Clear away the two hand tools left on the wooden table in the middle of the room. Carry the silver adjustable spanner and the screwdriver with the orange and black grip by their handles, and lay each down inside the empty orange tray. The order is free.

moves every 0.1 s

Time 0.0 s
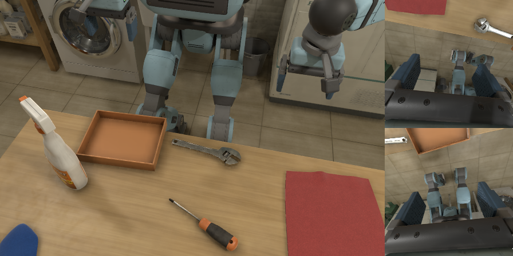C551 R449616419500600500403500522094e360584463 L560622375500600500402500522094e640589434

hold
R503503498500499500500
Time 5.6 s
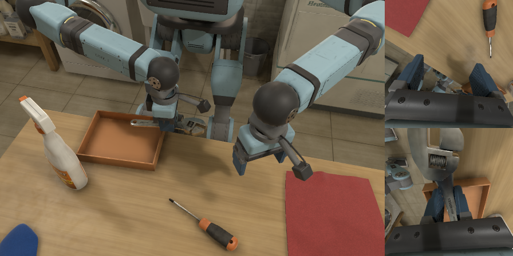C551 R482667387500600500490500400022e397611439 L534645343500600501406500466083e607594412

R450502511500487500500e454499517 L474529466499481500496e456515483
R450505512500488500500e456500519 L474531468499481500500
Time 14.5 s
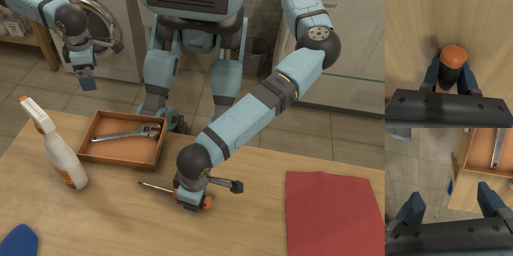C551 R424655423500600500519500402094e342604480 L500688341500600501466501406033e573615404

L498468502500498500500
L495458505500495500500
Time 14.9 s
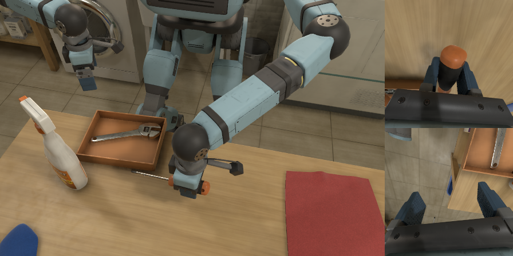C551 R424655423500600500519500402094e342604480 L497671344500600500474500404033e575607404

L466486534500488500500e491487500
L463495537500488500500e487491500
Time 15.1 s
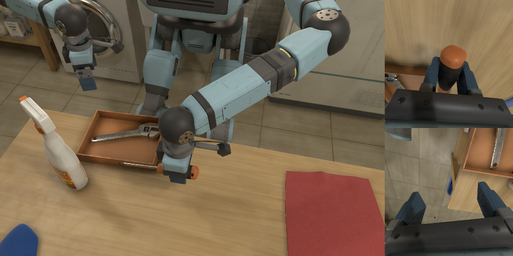C551 R424655423500600500519500402094e342603480 L491668350500600500481500402033e573604404

L463500539500487500500e484494500
L463501539501487501500
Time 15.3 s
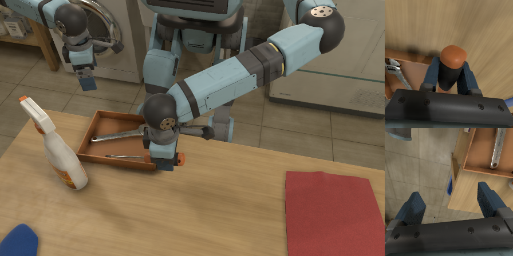C551 R424655423500600500520500402094e342603480 L481668360500600499493499400033e569603403

L464502538501488501500
L464504536500488500500
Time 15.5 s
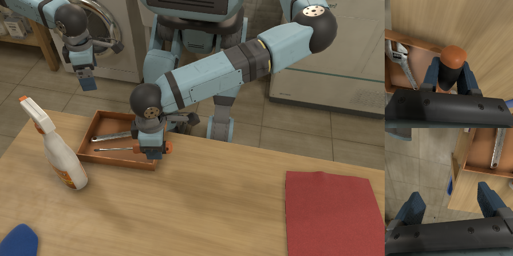C551 R424655423500600500519500402094e342604480 L473668369500600500502500400033e565603403

L469508532500489500500
L475510526500491500500
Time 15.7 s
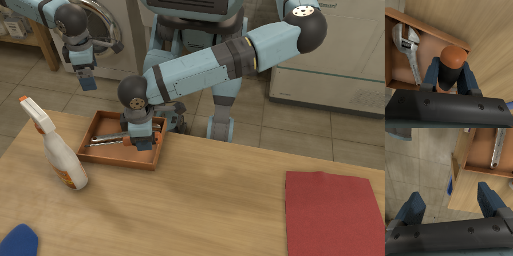C551 R424655423500600500520500402094e342604480 L466670376500600500511500401033e560603404

L484509517500495501500
L490506510500498501500
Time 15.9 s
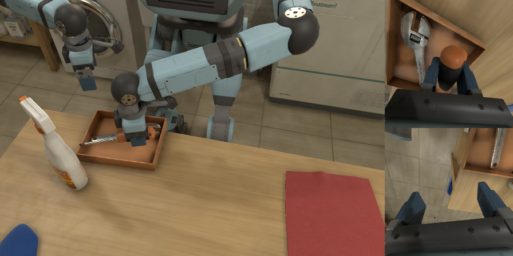C551 R424655423500600500520500402094e342604480 L462672380500600500516500401033e557604404

L496503504
hold
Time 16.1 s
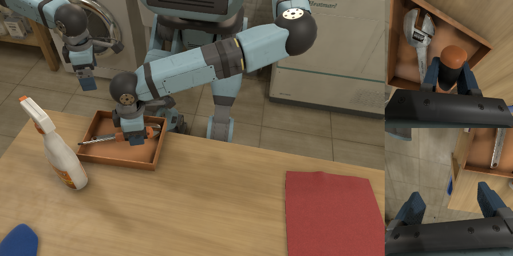C551 R424655423500600500519500402094e342604480 L461673381500600500516500401033e556605404

hold
hold
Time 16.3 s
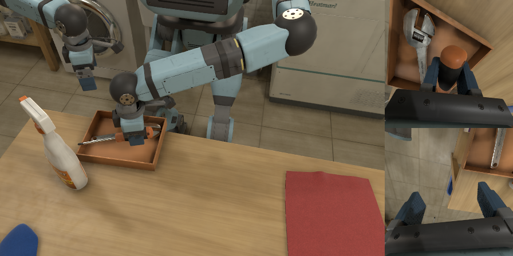C551 R424655423500600500519500402094e342604480 L461673381500600500516500401033e556605404

L500507500
L500515500
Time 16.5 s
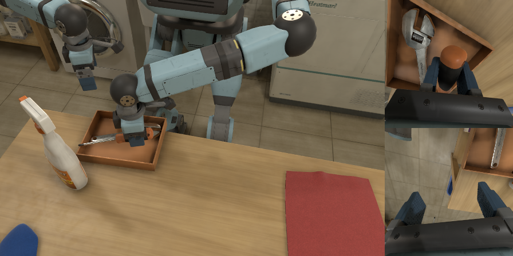C551 R424655423500600500519500402094e342604480 L461675381500600500516500401033e556605404

L500521500
L500523500
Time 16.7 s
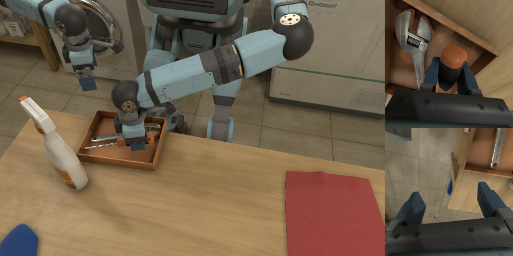C551 R424655423500600500519500402094e342604480 L461679381500600500516500401033e555608404

L500521500
L500515500
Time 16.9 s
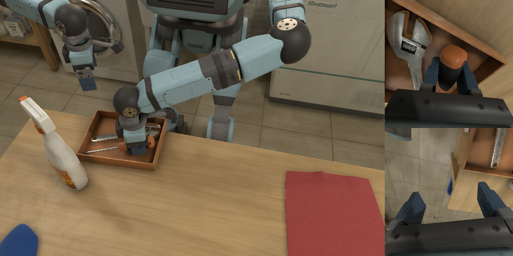C551 R424655423500600500519500402094e342604480 L461684381500600500516500401033e554611404

L500510500
L500506500500500500510
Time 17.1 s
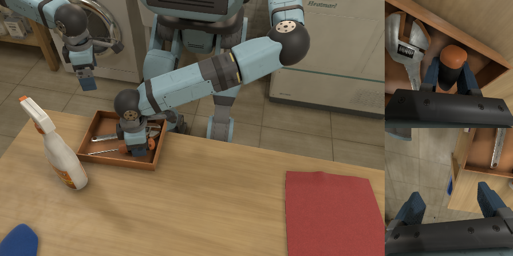C551 R424655423500600500519500402094e342604480 L461687381500600500516500401033e554612404

L500503500
hold
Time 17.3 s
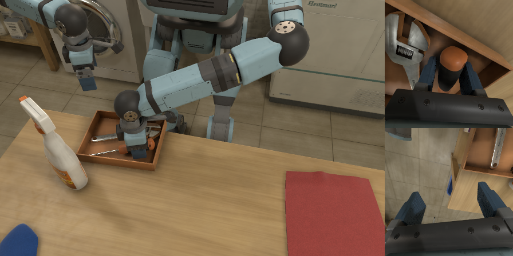C551 R424655423500600500520500402094e342604480 L461687381500600500516500401043e554613404

hold
hold
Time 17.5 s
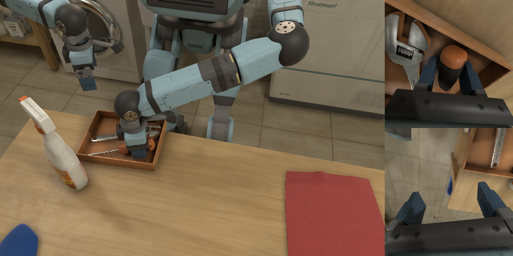C551 R424655423500600500520500402094e342604480 L461687381500600500516500401043e554613404

hold
L500492500
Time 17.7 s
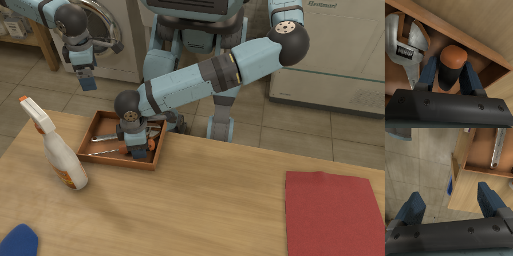C551 R424655423500600500519500402094e342604480 L461687381500600500516500401043e554613404

L501483500500500500505
L501469500
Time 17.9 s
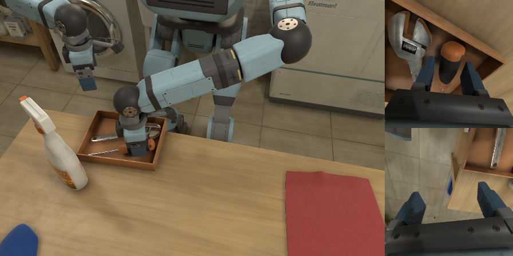C551 R424655423500600500520500402094e342604480 L461682381500600500516500401048e555611404

L501458502500500500524
L505453507e509471499
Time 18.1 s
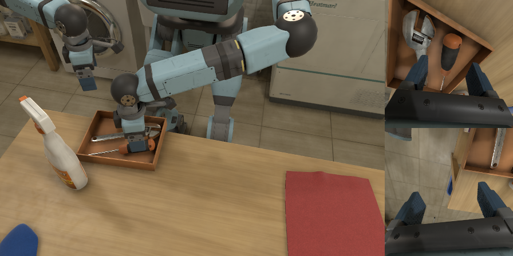C551 R424655423500600500520500402094e342604480 L461672382500600500516500401072e556606404

L510455512500500500519e515469500
L513462515e518477500
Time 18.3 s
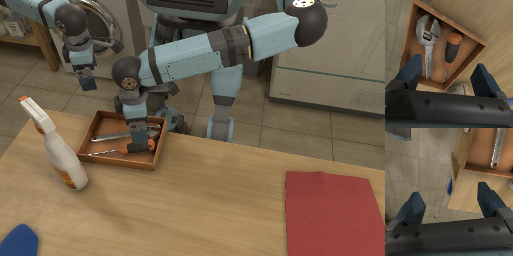C551 R424655423500600500519500402094e342603480 L464662385499600499516499401088e560598404

L513472516501500500506e518483501
L511482512e512487501
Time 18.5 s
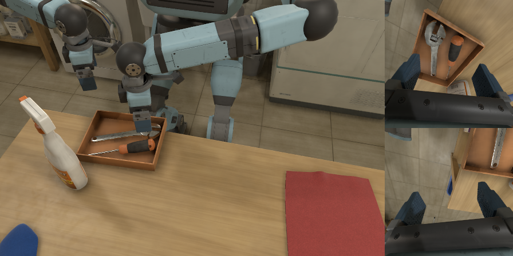C551 R424655423500600500519500402094e342603480 L467656388499600500516500401094e564595404

L506490508e508493501
L502495504e503498500
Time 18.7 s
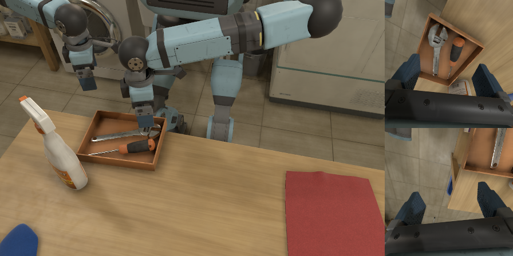C551 R424655423500600500519500402094e342604480 L468655390499600500516500401094e566593404

Le501500500
hold
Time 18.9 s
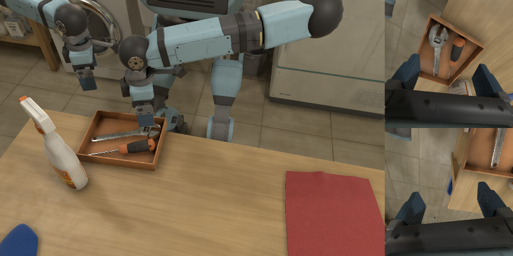C551 R424655423500600500520500402094e342604480 L468654390499600500516500401094e566593404

hold
hold
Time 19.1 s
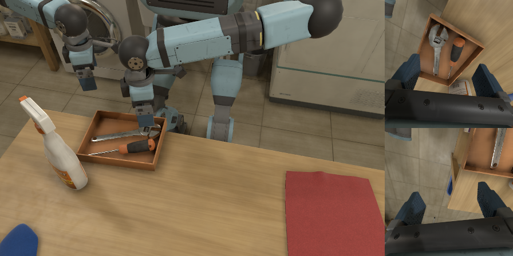C551 R424655423500600500520500402094e342604480 L468654390499600500516500401094e566593404

L500500500
hold
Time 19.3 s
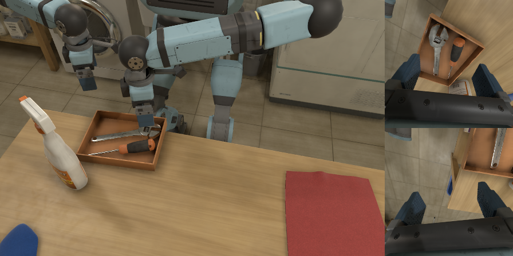C551 R424655423500600500520500402094e342604480 L468654390499600500516500401094e566593404

hold
hold
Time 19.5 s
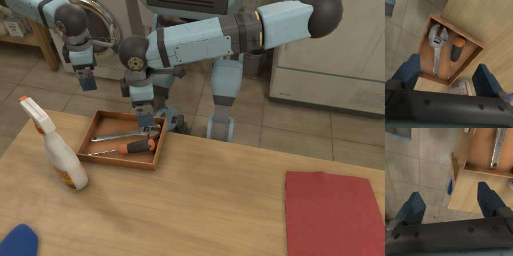C551 R424655423500600500520500402094e342604480 L468654390500600500516500401094e566593404

hold
hold
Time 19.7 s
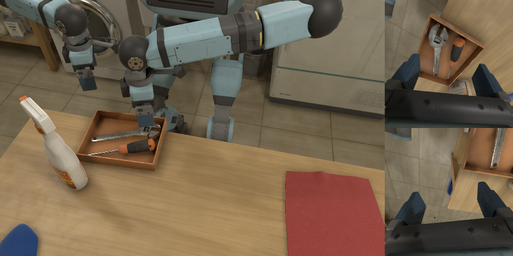C551 R424655423500600500520500402094e342604480 L468654390500600500516500401094e566593404

done
